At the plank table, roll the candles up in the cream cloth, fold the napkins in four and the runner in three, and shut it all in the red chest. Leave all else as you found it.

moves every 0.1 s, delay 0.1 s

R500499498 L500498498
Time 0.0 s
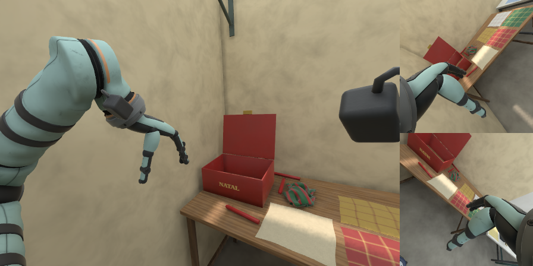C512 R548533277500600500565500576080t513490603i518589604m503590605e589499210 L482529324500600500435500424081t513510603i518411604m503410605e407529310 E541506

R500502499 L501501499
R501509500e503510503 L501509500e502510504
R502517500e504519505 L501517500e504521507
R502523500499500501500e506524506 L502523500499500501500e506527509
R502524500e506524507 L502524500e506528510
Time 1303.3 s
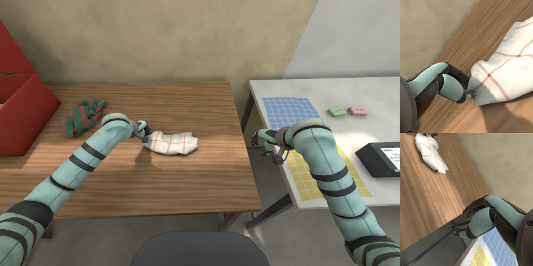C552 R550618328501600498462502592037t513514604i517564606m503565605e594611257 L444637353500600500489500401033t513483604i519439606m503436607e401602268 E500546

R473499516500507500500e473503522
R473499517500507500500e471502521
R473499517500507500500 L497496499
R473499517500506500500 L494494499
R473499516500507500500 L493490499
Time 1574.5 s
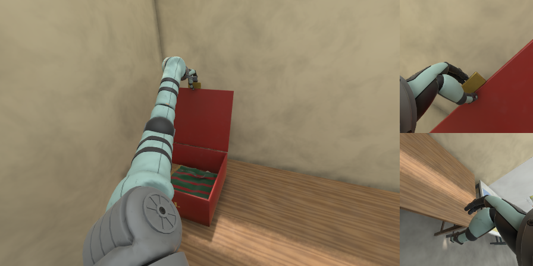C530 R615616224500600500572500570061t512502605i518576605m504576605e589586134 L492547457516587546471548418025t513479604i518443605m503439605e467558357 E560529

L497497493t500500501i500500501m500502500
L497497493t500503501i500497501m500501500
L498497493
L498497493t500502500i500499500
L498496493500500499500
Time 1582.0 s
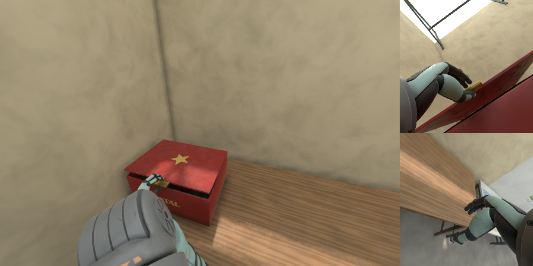C530 R616616224500600500572500570061t512502605i518576605m504576605e589586135 L459619364558529576490595471017t512476604i518446605m503446605e493630294 E560529

L499507499501501500500t501497499e501499505
L499506499502501500500e500499503
L499505499
L499504499501500499500
L499503499t501498500
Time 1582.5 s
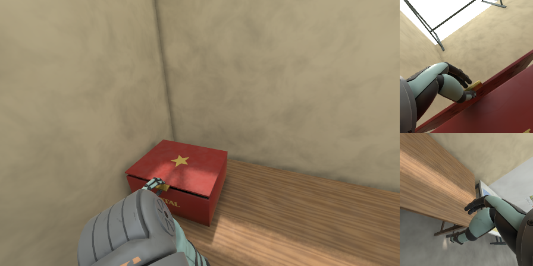C530 R616616224500600500572500570061t512502605i518576605m504576605e589586135 L459623363559527577491596474017t513475604i518446605m503446605e493629295 E560529

L499503499
L499502499501500500500
L499501499
L499501500t500498500
L499501500
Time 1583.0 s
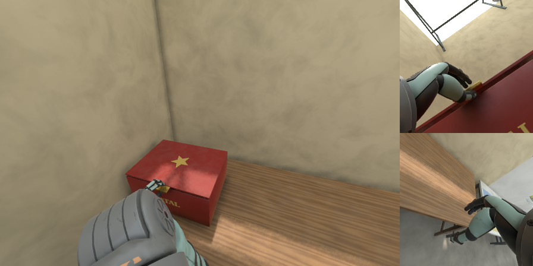C530 R616616224500600500572500570061t512502605i518576605m504576605e589586135 L458625363559526577491596475017t513476605i518446605m503446605e492630294 E560529

L500501499
hold
L499500500t500497499
hold
hold
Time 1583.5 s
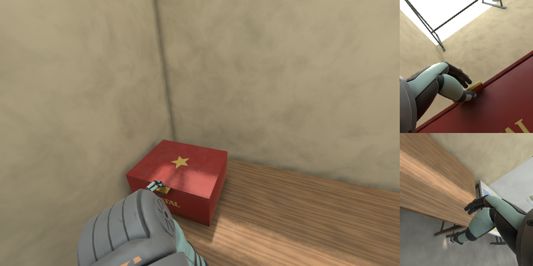C530 R616616224500600500572500570061t512502605i518576605m504576605e589586135 L458626363559526577491596475018t513476605i518446605m503446605e492630294 E560529

hold
L499499500t501501499i500497500m500496500
L499500500t501502499i500496500m500495500
L499500499t500503499i500496500
L499500499
Lt500502500
L500500500
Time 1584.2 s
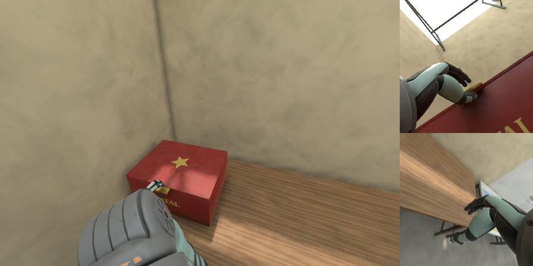C530 R616616224500600500572500570061t512502605i518576605m504576605e589586135 L458627363559526577491596475025t513479604i518441605m503441605e492630294 E560529

L500501500t500501501
hold
L499500500
L499501500
hold
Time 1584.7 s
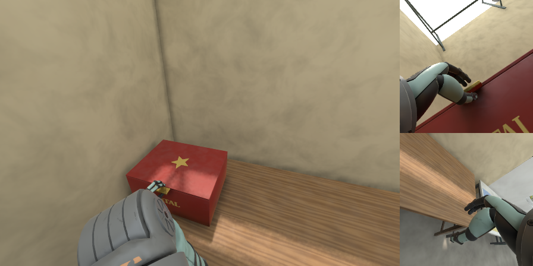C530 R616616224500600500572500570061t512502605i518576605m504576605e589586135 L458628363559526577491596475027t513480605i518441605m503441605e492630294 E560529

L499500499
hold
hold
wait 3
L499500501
hold
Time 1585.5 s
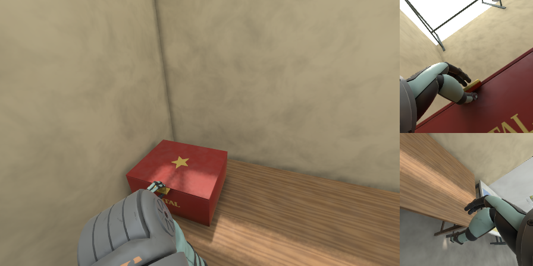C530 R616616224500600500572500570061t512502605i518576605m504576605e589586135 L458628363559526577491596475027t513480605i518441605m503441605e491630294 E560529

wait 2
L499499500
L499500500
hold
L499501500
L499501500
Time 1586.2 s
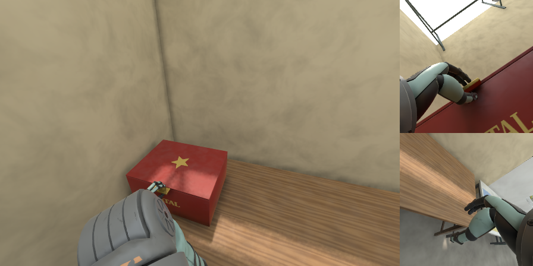C530 R616616224500600500572500570061t512502605i518576605m504576605e589586135 L458629364559526577491596475027t513480605i518441605m503441605e491630294 E560529

L499501500
hold
L499501500
hold
L499501499
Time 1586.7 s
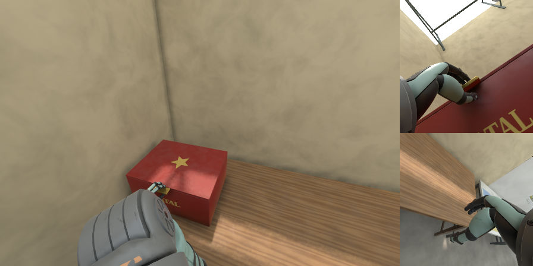C530 R616616224500600500572500570061t512502605i518576605m504576605e589586135 L458630364559526577491596475027t513480605i518441605m503441605e491630294 E560529

hold
hold
hold
L498497496t500505500i500495500m500495500
L497495492t500511500i500489500m500488499e500501497
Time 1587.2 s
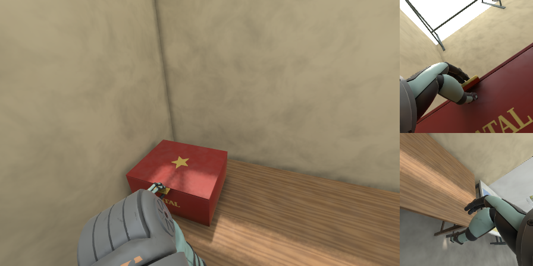C530 R616616224500600500572500570061t512502605i518576605m504576605e589586135 L458630363559526577491596475028t513481605i518440605m503440605e491630293 E560529

L495494489t500516500i500484500m500484500e501500499
L494494487t500518500i500482500m500483500e500500500
L494494487t500517500i500486500m500484500e500500500
L493494486i500491500e499500500
L493494486501501499500i500494500e498500499
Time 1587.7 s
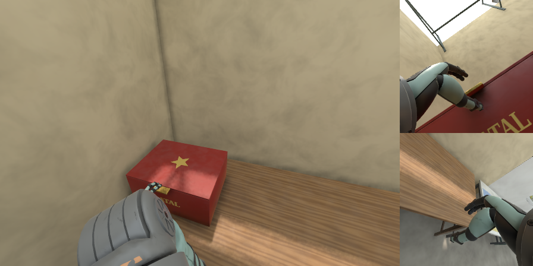C530 R616616224500600500572500570061t512502605i518576605m504576605e589586135 L455627356558526577491596474075t513505605i518418606m503417605e491630293 E560529

L493495487e498501499
L494496490500500500500t500501500e498501500
L496496494e499500500
L498498497e499500500
L499499499
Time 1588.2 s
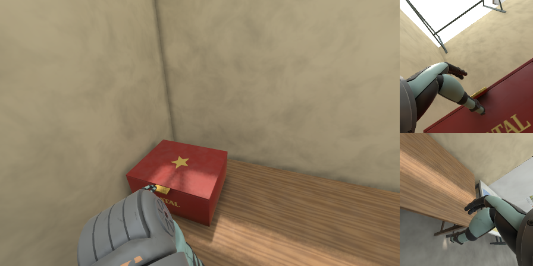C530 R616616224500600500572500570061t512502605i518576605m504576605e589586135 L453626351559525577491596475079t513507604i518415605m503415605e490630293 E560529

hold
hold
B499499500
B493494500
B483486500
B473477500
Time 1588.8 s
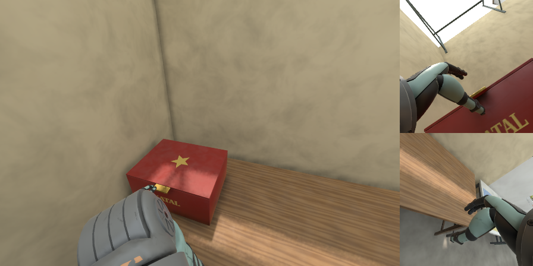C530 R615616223500600499572501570061t512502605i518576605m504576605e588586132 L452626350559526577491596474079t513507604i518415606m503415605e489630290 E560529

B465469499
B460465499
B460466500
B464469500
B472475500
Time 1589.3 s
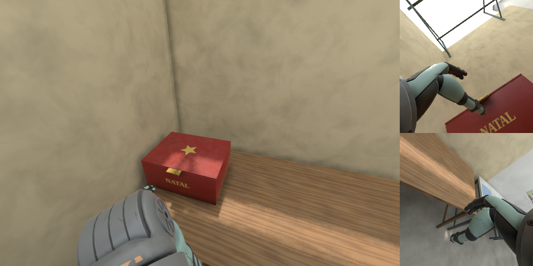C529 R616616225500600501572499570061t512502605i518576605m504576605e590587138 L453625352559525577491597476079t513507604i518415606m503415605e491630295 E560529

B482485500
hold
hold
hold
hold
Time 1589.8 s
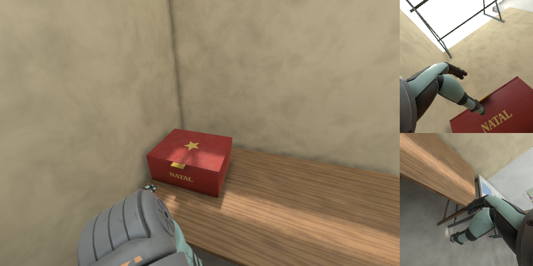C530 R615616224500600500572500570061t512502605i518576605m504576605e589586134 L453626351559526577491596475079t513507604i518415606m503415605e490630292 E560529

hold
hold
hold
hold
hold
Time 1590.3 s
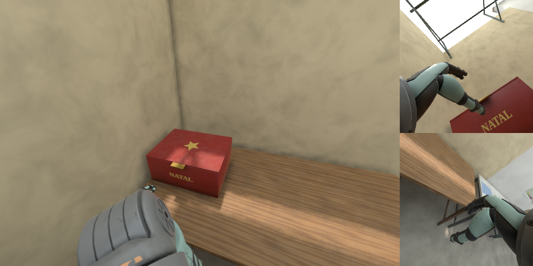C530 R616616224500600500572500570061t512502605i518576605m504576605e589586135 L453626351559525577491596475079t513507604i518415606m503415605e490630293 E560529

E496502
E477508
E452516
E435522
E439521
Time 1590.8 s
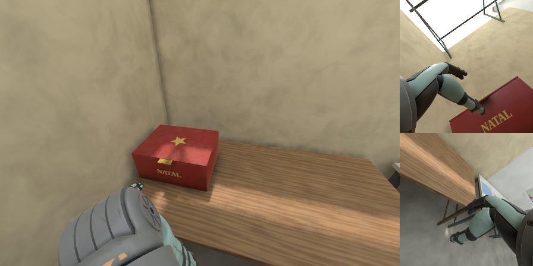C533 R615615243500600500560500580061t512502605i518576605m504576605e603585151 L433624342546525585495596474079t513507604i518415606m503415605e480629291 E551532

E460513
hold
hold
hold
hold
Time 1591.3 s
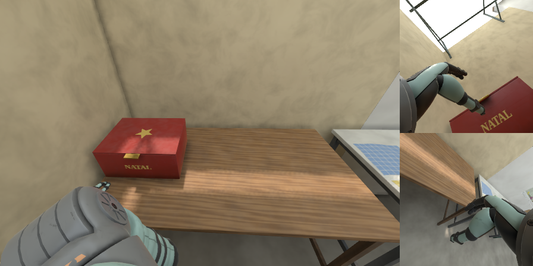C536 R611614259500600500548500588061t512502605i518576605m504576605e613584166 L418623332534525591499596473079t513507604i518415606m503415605e471628288 E543534

hold
hold
hold
hold
hold
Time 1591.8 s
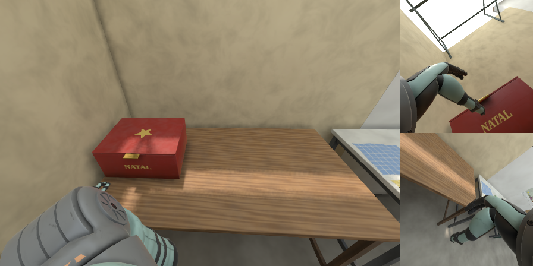C536 R611614259500600500548500588061t512502605i518576605m504576605e613584166 L418623332533525591499596473079t513507604i518415606m503415605e471628288 E543534

hold
hold
hold
hold
hold
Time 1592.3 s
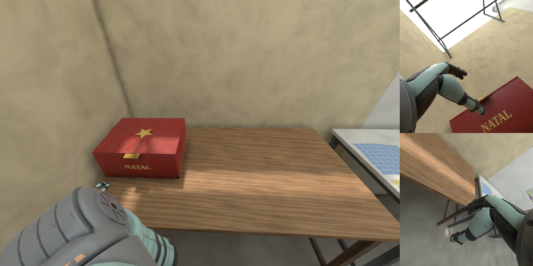C536 R611614259500600500548500588061t512502605i518576605m504576605e613584166 L418623332533525591499596473079t513507604i518415606m503415605e471628288 E543534

done
